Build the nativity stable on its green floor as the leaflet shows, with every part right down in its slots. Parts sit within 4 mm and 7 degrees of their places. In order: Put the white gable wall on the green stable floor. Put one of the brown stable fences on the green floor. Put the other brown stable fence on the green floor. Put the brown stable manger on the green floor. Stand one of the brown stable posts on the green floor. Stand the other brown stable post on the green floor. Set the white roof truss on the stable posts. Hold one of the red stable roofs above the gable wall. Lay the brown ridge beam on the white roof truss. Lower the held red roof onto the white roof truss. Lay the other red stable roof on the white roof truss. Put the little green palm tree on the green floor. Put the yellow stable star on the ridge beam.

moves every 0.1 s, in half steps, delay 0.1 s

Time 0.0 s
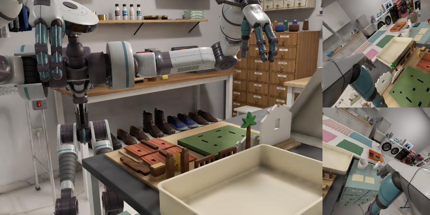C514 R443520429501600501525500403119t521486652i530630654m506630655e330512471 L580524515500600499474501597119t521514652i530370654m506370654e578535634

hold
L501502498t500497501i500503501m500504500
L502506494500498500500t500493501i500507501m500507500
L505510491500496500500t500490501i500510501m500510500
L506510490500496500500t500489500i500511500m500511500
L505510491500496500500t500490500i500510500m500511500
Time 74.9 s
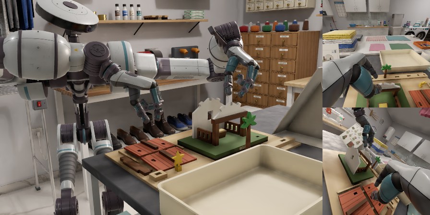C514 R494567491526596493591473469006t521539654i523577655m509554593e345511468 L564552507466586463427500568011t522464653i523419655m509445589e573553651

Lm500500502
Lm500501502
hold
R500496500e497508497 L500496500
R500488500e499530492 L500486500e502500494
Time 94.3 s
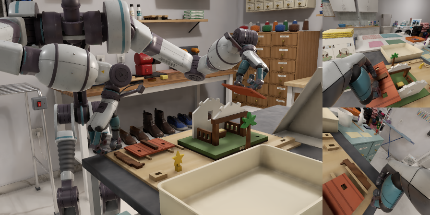C514 R459597491508600505444508417006t524539633i527576635m509554593e367510473 L579559534460586470441500581001t524459634i527429636m509445581e549554673

R503504497t500501499i500497499m500500499
R507502492t500504498i501495498m500500496
R510502485t500505497i501493497m500499496
R514500481t500500501i500502501m500500501
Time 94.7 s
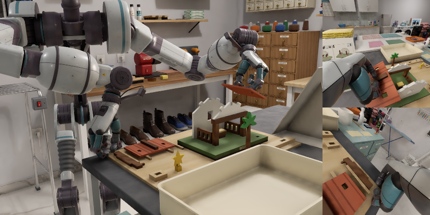C514 R459598490508600505444508417001t524542632i527572634m509554591e368511473 L579559534460587470441500581001t524459634i527429636m509445581e549554673

R515498476e510490501
R517498475
R518500476i499503501
R517502478
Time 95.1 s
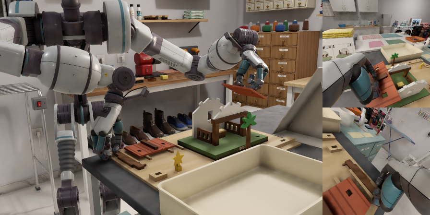C514 R463598485507600505444508417003t524541633i527575635m509554592e369510473 L579559534460587470441500581001t524459634i527429636m509445581e549554673

R518500476
R518502476
R518502476
R517500478
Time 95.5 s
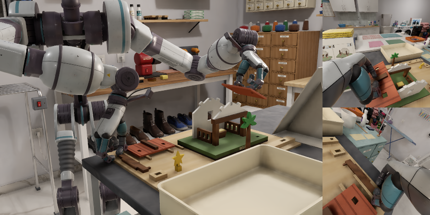C514 R466598480508600505444509417003t524541633i527575635m509554593e371510473 L579559534460587470441500581001t524459634i527429636m509445581e549554673

R514498481i500500501
R511490488e508486499
R507480492t500498500i500501500
R511472494497504500500t500495500i500505500
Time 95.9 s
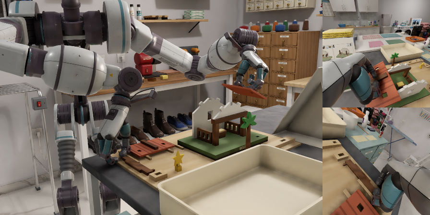C514 R469597477507600505444508418003t524541634i527575636m509554593e373508473 L579559534460587470441500581001t524459634i527429636m509445581e549554673

R519470487497510503500t500492501i499508500
R532472475496520505500t500489501i499511500
R543474463496530507500t500491500i499509500
R550482459496534507500e575502515
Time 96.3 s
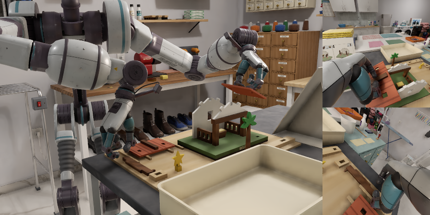C514 R473591473506600503436506423017t524532634i526585636m509554593e380507474 L579559534460587470441500581001t524459634i527429636m509445581e549554673

R548492457495534509500e576504519
R537500464495528506500e564508519
R525504474496518505500
R510504485499510502500
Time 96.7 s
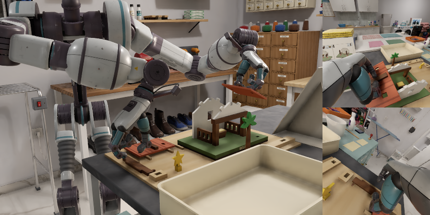C514 R481590466501600500421501439023t524528634i525589636m509554593e393508478 L579559534460587470441500581001t524459634i527429636m509445581e549554673

hold
hold
hold
hold
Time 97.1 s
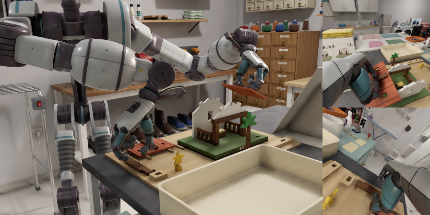C514 R482590465501600500419501441023t524528634i525589636m509554593e394509478 L579559534460587470441500581001t524459634i527429636m509445581e549554673

R503512500496500502500
R503522500493500505500
R502532501492500506500
R500532500493500505500
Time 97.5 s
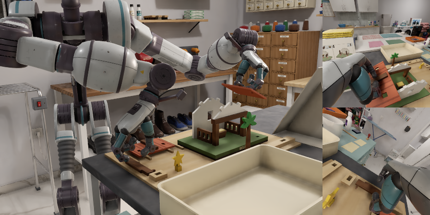C514 R482593465499600497419497441023t524528634i525589636m509554593e396510479 L579559534460587470441500581001t524459634i527429636m509445581e549554673

R500528500
R498520499
R498512499
hold
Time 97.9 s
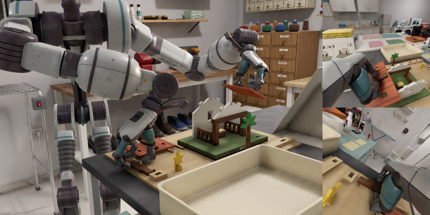C514 R482598464497600495419495441023t524528634i525589636m509554593e397513480 L579559534460587470441500581001t524459634i527429636m509445581e549554673

R500502500i500500499
hold
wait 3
R500502500t500503500i500497500
Rt500505500i500495500
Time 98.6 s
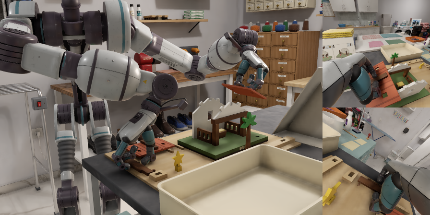C514 R482598464497600495419495441022t524528633i525588635m509554593e397513480 L579559534460586470441500581001t524459634i527429636m509445581e549554673

hold
Ri500496500
Ri501496500
Rt500502500i501496500
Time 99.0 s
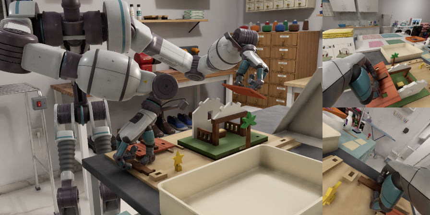C514 R482598465497600495419495441015t524532633i526582635m509554593e397513480 L579559534460586470441500581001t524459634i527429636m509445581e549554673

Rt500503500i501496500
Rt500504500i500496501
Rt500504500i500496501
Rt500504500i500499500
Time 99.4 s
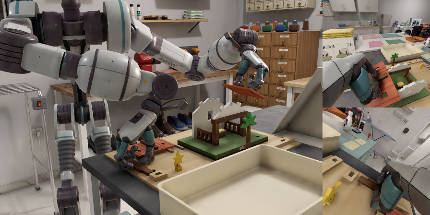C514 R482598465497600495419495441010t524535633i526578636m509554593e397513480 L579559534460586470441500581001t524459634i527429636m509445581e549554673

Rt500500499i500499499
Rt500503499i500496498m500500498
Rt500505498i501493497m500499496
R500502500
Rt501507498i501493498m500500496
Rm500500496
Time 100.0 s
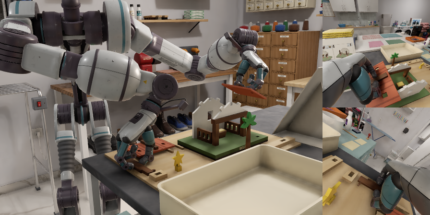C514 R482598465497600495419495441009t524536633i526577635m509554588e397513480 L579559534460586470441500581001t524459634i527429636m509445581e549554673

Rm500500496
Ri501493497m500500496
Rm500500496
hold
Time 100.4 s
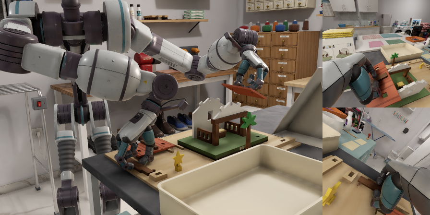C514 R482598465497600495419495441009t524536633i526577635m509554583e397513480 L579559534460586470441500581001t524459634i527429636m509445581e549554673

Rm500500496
R498500499
R497492495
R494482489m500502499
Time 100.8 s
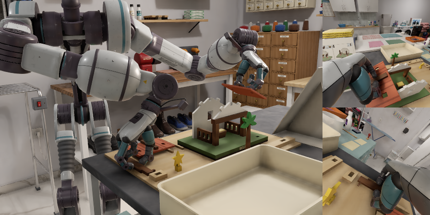C514 R482598464497600495419495441009t524536633i526577635m509554580e397513480 L579559534460586470441500581001t524459634i527429636m509445581e549554673

R493470483501500498500
R498462487504500495500
R519456506508500488500
R546452527513500482500e498486499
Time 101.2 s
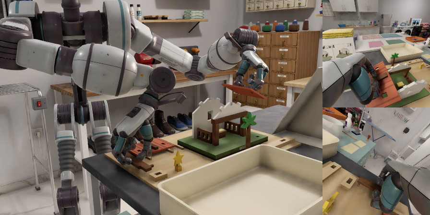C514 R482591462501600498419499441010t524536633i526577635m509556579e394510478 L579559534460586470441500581001t524459634i527429636m509445581e549554673

R567448545520500475500e507490501
R578448553522500472500e509496502
R582450559522500469500e510506504 L500500500
R582452559523500467500e512510505
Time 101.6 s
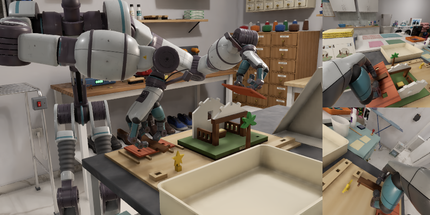C514 R498581473519598511421522442010t524536633i526577635m509556579e396509479 L579559534460586470441500581001t524459634i527429636m509445581e549554673

R582452559523500467500e513512506
R582456559525498469500e516496506
R583460560525498469500e517486505
R585458561523500467500e516494506
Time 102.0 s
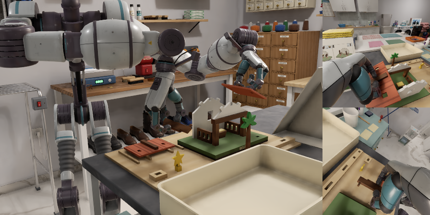C514 R515571485539588527429547448010t524536633i526577635m509556579e400508480 L579559534460587470441500581001t524459634i527429636m509445581e549554673

R586460563523500467500e519512509
R585460561525500466500e517498507
R585466561525500466500e517494507
R585466561523500467500e522486509
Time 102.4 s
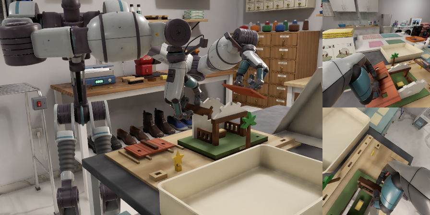C514 R533562499557572539442569457010t524536633i526577635m509556579e404508482 L579559534460587470441500581001t524459634i527429636m509445581e549554673

R585472564525500469500e525504511
R582476559522500469500e526506512
R564492546518500476500e518506510
R544502531513500482500e510506506
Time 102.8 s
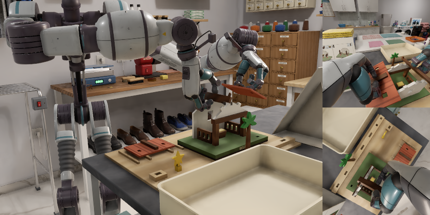C514 R549557511569554549457584468010t524536633i526577635m509556579e410508485 L579559534460586470441500581001t524459634i527429636m509445581e549554673

R521508516506500490500
hold
hold
hold
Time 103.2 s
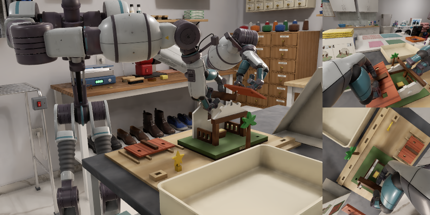C514 R552557513571549550460587471010t524536633i526577635m509556579e410509485 L579559534460587470441500581001t524459634i527429636m509445581e549554673

hold
R500502500500502500500
R500504500497504503500
R499504502496506505500
R499504502495506503500
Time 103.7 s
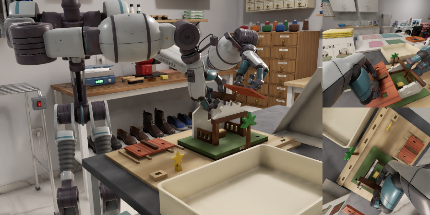C514 R552558513571551549459586471010t524536633i526577635m509556579e411508485 L579559534460587470441500581001t524459634i527429636m509445581e549554673

R499506502495506503500
R499508502
R500508500
R500508500
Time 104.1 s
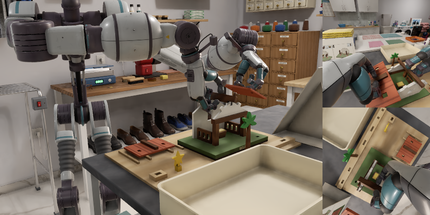C514 R552559513572553545456585470010t524536633i526577635m509556579e411507485 L579559534460586470441500581001t524459634i527429636m509445581e549554673

hold
R502502501
R503502503503500497500
R503504503507500492500
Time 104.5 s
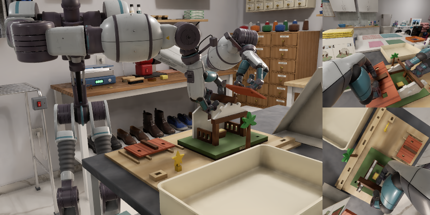C514 R552560513572553545457585470010t524535634i526576635m509556579e411508485 L579559534460587470441500581001t524459634i527429636m509445581e549554673

R502504501510498485500
R500504500518498476500
R499506502524500470500e447562485
R497508500525500466500e444552485
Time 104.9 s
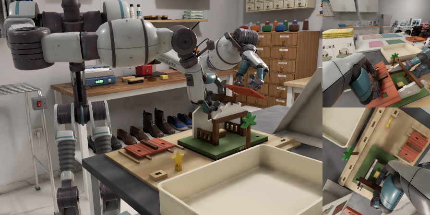C514 R553560513577540550467592477010t524535634i526576635m509556579e404517483 L579559534460586470441500581001t524459634i527429636m509445581e549554673

R497508500522500469500e447548488
R498508499521502470500e453560496
R497508500516502479500
R497508500508500488500
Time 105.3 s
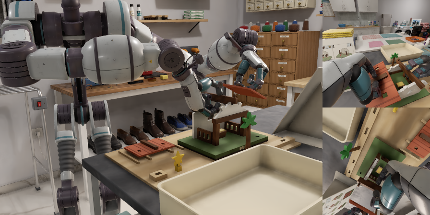C514 R553560513583516553487599492010t524535634i526576635m509556579e396527482 L579559534460586470441500581001t524459634i527429636m509445581e549554673

R498510499
R500514500
R500508500
R500506500
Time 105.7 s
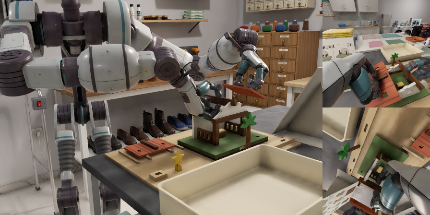C514 R552562513584512554490599493010t525535634i526576635m509556579e395529482 L579559534460586470441500581001t524459634i527429636m509445581e549554673

hold
hold
R500504500t500504498i501497499
R500502500t500501500i500501500
Rt500499500
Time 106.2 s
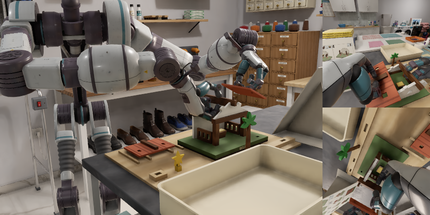C514 R552562513584512554490599493010t525535634i527576635m509556579e395530482 L579559534460587470441500581001t524459634i527429636m509445581e549554673

R502500501
Rt500498500i500502500
R500500500t500498500
R490498494t500494501i499505500m500500501
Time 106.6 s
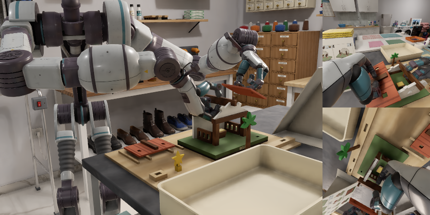C514 R552562513583512554490599493013t525533634i527578635m509556579e395529482 L579559534460587470441500581001t524459634i527429636m509445581e549554673

R479496487t500492500i499510500m500499506
R471496482499500502500i499510500m500498509
R466496481496500507500t499498499i499507500m500498509
R459500480490498518500t499502499m500500507
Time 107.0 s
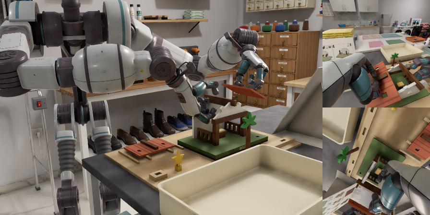C514 R547561510583515553488599492025t524525634i525588635m509554587e390528481 L579559534460586470441500581001t524459634i527429636m509445581e549554673

R454504483485498526500i500498500m500501506e490434481
R448508486481498531500t500506500i500495500
R444510485478498534500
R442512487477498535500i500496500
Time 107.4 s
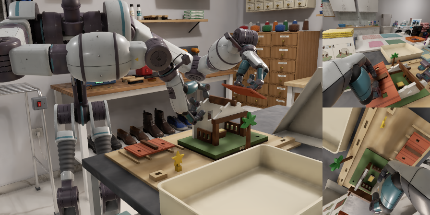C514 R537564507578536551469593480018t524530634i525585635m509555593e388515477 L579559534460586470441500581001t524459634i527429636m509445581e549554673

R445514486477498535500t500502500i500498500
R447516488478498534500
R447518491478498534500t500498500i500499500e517434502
R447518491477498535500t500501499i500497499m500499498
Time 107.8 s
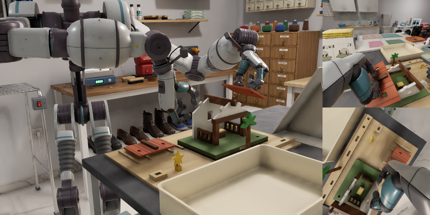C514 R525568504567560544450580467016t524532634i526583635m509555593e390503476 L579559534460586470441500581001t524459634i527429636m509445581e549554673

R447518491477498535500t500501500i500501500m500499500 L498500499
R447520491477498535500t500502499i500499499m500500499 L486502488
R448520492477496535500t500501500i500502500m500500501 L470502471
R448522492477498535500 L449506449498498499500
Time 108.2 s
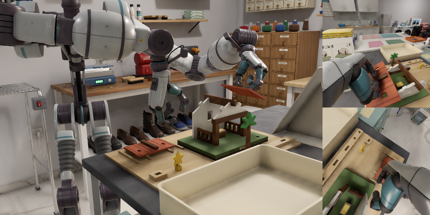C514 R514572502550580534434560455014t524534633i526582635m509554592e394493478 L576559532460586470441500581001t524459634i527429636m509445581e550554672

R450524493477498535500e535500512 L437512439
R450526493477498535500e533532511 L443518447t501496499
R451528495477498535500e529554509 L461520463t502496498m500499499
R453528496475498534500e528558511 L480514480t502495498i501505497
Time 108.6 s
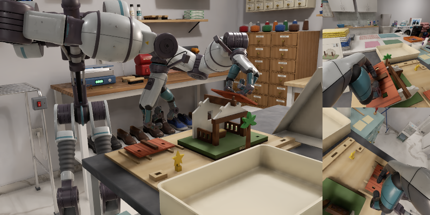C514 R503577500529593521424536446014t524534633i526583635m509554593e399496480 L566562521460587470440501580001t524459634i527429636m509445581e554552668

R454532497475498534500e529564512 Lm500499498
R457534497475498534500e529560515 Lt500496499i500504498m500500499
R462536498478498531500e532552518 Lt500497499
R473532500482500527500 Lm500501501
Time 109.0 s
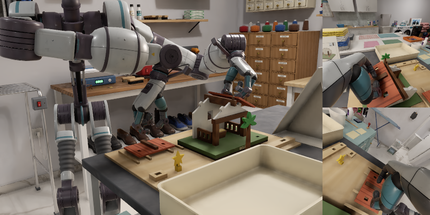C514 R493584498508600506420510441014t524534633i526583635m509554593e404508482 L565563521460586469440501580002t525459634i527429635m509444580e554552667

R484526500487500518500 Li501503498
R494516500494500510500 Lm500500502
hold
R500500500499500502500
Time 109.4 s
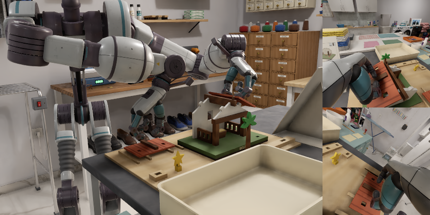C514 R491587498499600500419500441014t524534633i526583635m509554593e408510484 L565563521460586469440501580002t525459634i527429635m509445581e554552667

hold
hold
L500502500500498503500
L500506500500498506500
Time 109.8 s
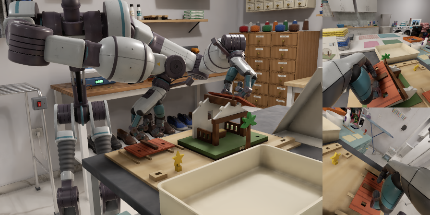C514 R491587498499600500419499441014t524534633i526583635m509554593e408509484 L565563520460586469440501580002t525459634i527429635m509445582e554552667

L499508502501498508500
L497508500500498506500
L497508497500498503500
L495508496
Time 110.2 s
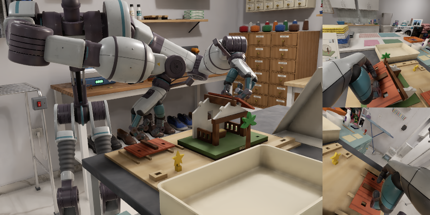C514 R491587498499600500419499441014t524534633i526583635m509554593e408509484 L564565520457585469439498579002t525459634i527429635m509445582e553553667

L497508497
L497508497
L497510497
L495510496
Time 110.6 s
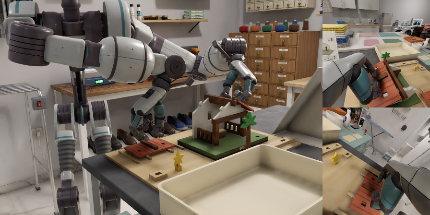C514 R491587498499600500419499441014t524534633i526583635m509554593e408509484 L564566520457585469439498579002t525459634i527429635m509445582e553553667

L496508499
hold
Lt501496499i500504499
Lt501495498i500505498m500500498
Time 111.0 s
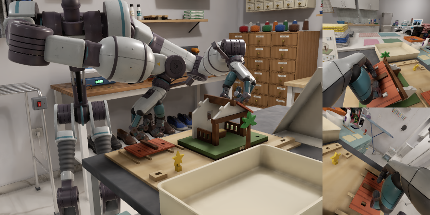C514 R491587498499600500419499441014t524534633i526583635m509554593e408509484 L563567520457585469439498579002t525459633i527429635m509445581e553554667

hold
Lt501494498i501506498m500500498
R498508499 L498502499t501493497i501507497
R497522500500500497500 Lm500500499
R498536499e492538501
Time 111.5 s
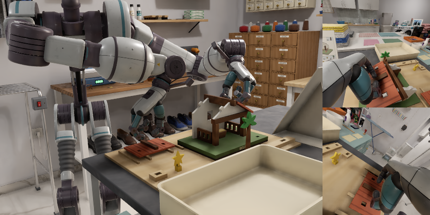C514 R491589498500600500419500441014t524534633i526583635m509554593e408510484 L563567519457585468439498579001t525459633i527429635m509445579e553554667

R500536500e493544502 L500502500502500501500
R500528500
R500512500
R500504500
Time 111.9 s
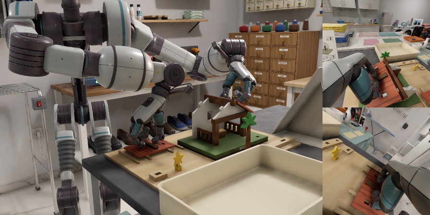C514 R491595498500600500419500441014t524534633i526583635m509554593e407517484 L563567519457585469439498579001t525459633i527429635m509445579e553554667

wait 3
R500502500
Rt500501500i500499500
R500502500t500505500i500496500 L498502499
Ri500496501
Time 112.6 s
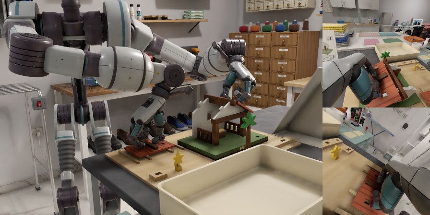C514 R491595498500600500419500441013t524534633i526583635m509554593e407517484 L563567520457585469439498579001t525459633i527429635m509445579e553554667

Ri500496501
Ri501496501
Ri501495500
Rt500501500i501495500
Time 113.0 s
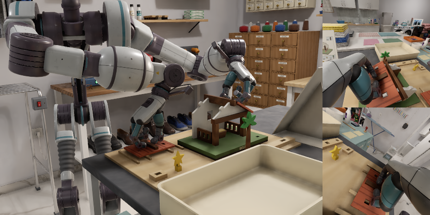C514 R491595498500600500419500441006t524539633i526577635m509554593e407517484 L563567519457585469439498579001t525459633i527429635m509445579e553554667

Rt500502500i500495500
Rt500503500i500495500
Rt500499500i500495500
Rt500499500i500500501
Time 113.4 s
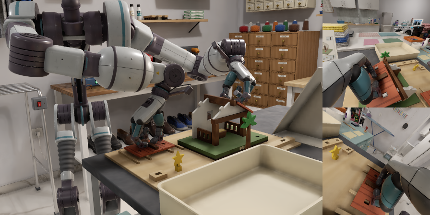C514 R491595498500600500419500441002t524540633i527572635m509554593e407517484 L563567519457585469439498579001t525459633i527429635m509445579e553554667

Rt500502499i500498499m500500499
Rt501506498i501497498m500500496
R500504500t501508497i501495497
Rm500500496
Rt500507498i501494498m500500496
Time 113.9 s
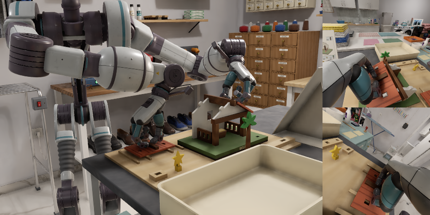C514 R491595498500600500419500441001t525541633i527571635m509554589e407517484 L563567519457585469439498579001t525459633i527429635m509445579e553554667

Rm500500496
Rm500500496
Rm500500496
hold
